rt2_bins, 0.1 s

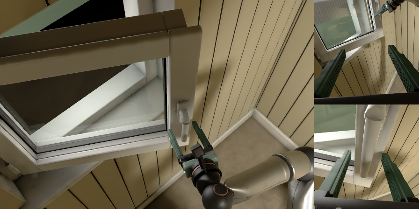R 492 -250 1414, 85 -35 -39, -37 -93 4, 57. L 269 258 1430, 56 -83 -7, -83 -54 -14, 80. Camera 234 21 2269, 37 -28 -88, -65 -76 -3

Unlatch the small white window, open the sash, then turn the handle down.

0 120 131 131 129 131 134 1 128 128 128 128 128 128 0
